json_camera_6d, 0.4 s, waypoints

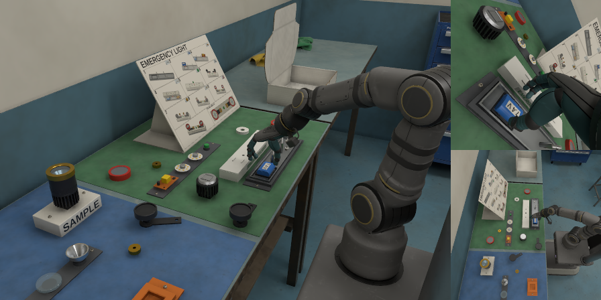R 108 25 1080, 6 80 59, -89 -23 40, 53, tips 13 9 104, 20 79 105, 5 69 105. Base. Camera 1357, 1 -88 -47
{"arm": {"position": [0.108, 0.025, 1.080], "rotation": [-0.457, 0.549, -0.699, -0.887, -0.230, 0.399], "gripper": 0.053, "thumb": [0.013, 0.009, 0.104], "index": [0.020, 0.079, 0.105], "middle": [0.005, 0.069, 0.105]}, "base": [0.000, 0.000, 0.000]}

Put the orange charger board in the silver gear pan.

{"arm": {"position": [0.014, 0.012, 1.048], "rotation": [-0.452, 0.553, -0.701, -0.890, -0.224, 0.397], "gripper": 0.035, "thumb": [0.013, 0.016, 0.105], "index": [0.020, 0.064, 0.105], "middle": [0.005, 0.061, 0.105]}, "base": [0.000, 0.000, 0.000]}
